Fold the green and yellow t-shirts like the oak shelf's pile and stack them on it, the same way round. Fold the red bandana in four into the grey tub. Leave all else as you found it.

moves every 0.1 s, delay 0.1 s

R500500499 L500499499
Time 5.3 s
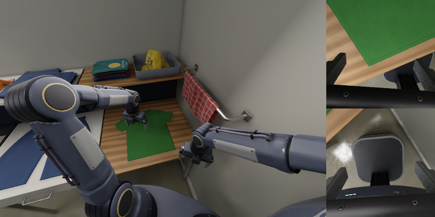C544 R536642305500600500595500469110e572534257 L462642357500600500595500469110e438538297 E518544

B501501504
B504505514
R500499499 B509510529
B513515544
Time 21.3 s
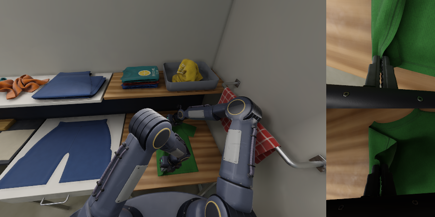C543 R508671391456583535589544509002e574573325 L501686314462592497592538507003e493562297 E495543

Re489494500
Re485491500
Re484491500
Re485492500 L498499499
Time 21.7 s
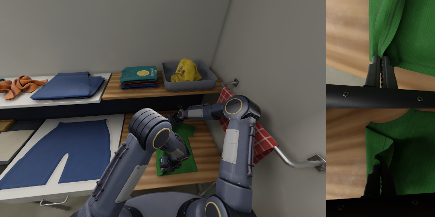C543 R507672391456583534589545508002e569571324 L499686314461592497592539507003e491562297 E495543

Re485494499
Re485494499
Re485494499
Re485495500
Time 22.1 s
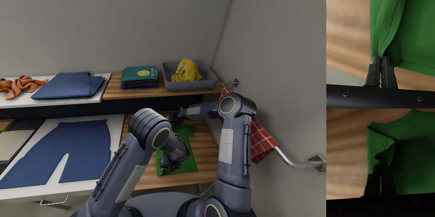C543 R507671391456583534589544508002e563567324 L499685314461592497592539507003e491562297 E495543

Re485496500
Re484496499
Re484496499
hold
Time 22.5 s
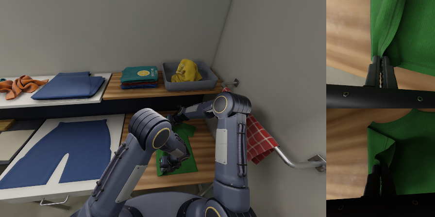C543 R507671391456583534589544508002e557565323 L500686314462592497592539507003e491562297 E495543

hold
hold
hold
R505505500500500499500 L501501500
R511511500500501498500 L504502500500500501500
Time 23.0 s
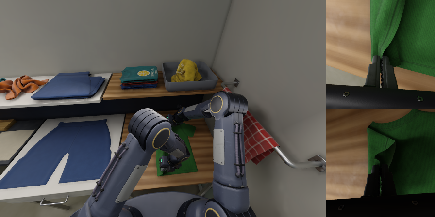C543 R507671391456583534589544508002e555564323 L500685314462592497592539507003e491562297 E495543

R515515500500501498500 L505503500
R514515500500501498500 L505503499500501501500
R511515500500500498500 L504504499500500501500
R510516500500500497500 L503505499500500501500
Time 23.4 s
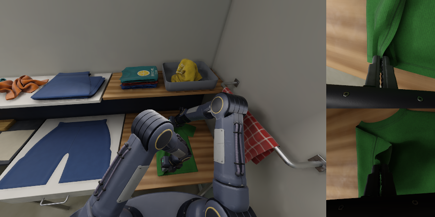C543 R512677391458584535590542507002e557567325 L501687314460592497592540507003e493563297 E495543

R508517500 L502506499500500501500
R507517500500500498500 L502506500500500501500
R507519499500500498500 L502507500500500501500
R505517499500500498500 L501507499500500501500
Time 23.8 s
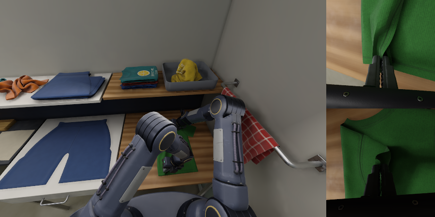C543 R516684391461585534592539507002e558572327 L503689314459591497591541507003e495566298 E495543

R502511499 L500504499
hold
R500500499 L499500499
hold
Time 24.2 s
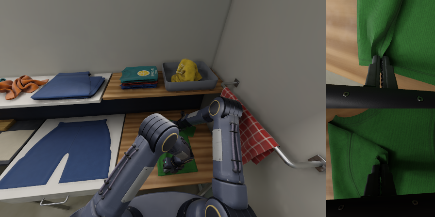C543 R518689391462586534592538507002e559575329 L503691314458591497591542507003e497568298 E495543

hold
hold
R498499499 L498500499
R497499499
hold
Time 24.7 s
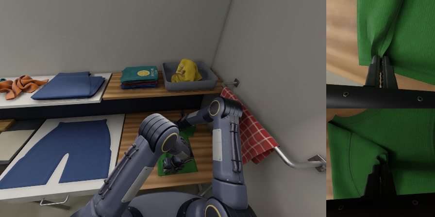C543 R518690391462586534592538507002e559575329 L503691314458591497591542507003e497568298 E495543

hold
hold
L499500499e495502507
Le485505517
Le477508525
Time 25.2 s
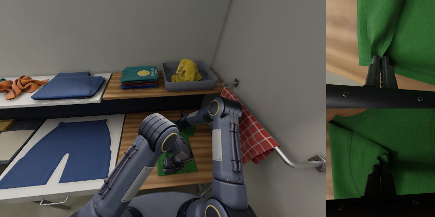C543 R517690391462586534592538507002e559576329 L503691314458591497591542507003e496568299 E495543

Le474511527
Le474513527
Le473516527
L499500499e472520526
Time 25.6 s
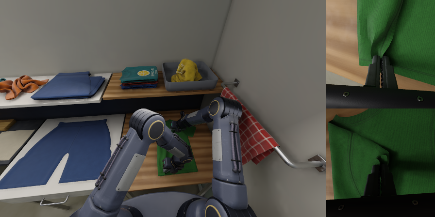C543 R517690391462586534592538507002e559575329 L503691314458591497591542507003e486572309 E495543

Le475521523
hold
hold
hold
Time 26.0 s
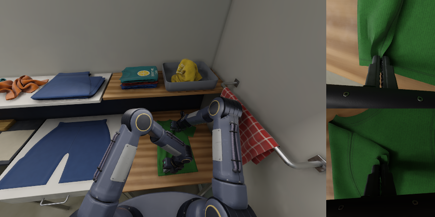C544 R517690391462586534592538507002e559575329 L503691314458591497591542507003e477579318 E495543

hold
R500498499501500498510 L500499499500500500510
R501497500501500497512 L501498500500500500512
R502496500501500497500 L502497500
